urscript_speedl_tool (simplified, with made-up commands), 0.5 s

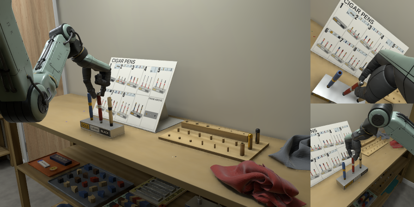R -235 251 1146, 2 100 2, 74 -3 67, 7, tips 19 37 149, 21 73 151, 8 54 76, -13 51 68. Camera 414, -1 26 97, 100 4 0

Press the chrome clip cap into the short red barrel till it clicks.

speedl(in_tool([0.000, 0.000, 0.000, 0.00, 0.00, 0.00]), a=5)
rq_move(226)
set_thumb([0.000, -0.004, 0.000])
set_index([0.000, 0.009, -0.002])
set_middle([0.000, -0.001, 0.021])
set_ring([0.000, -0.006, 0.021])
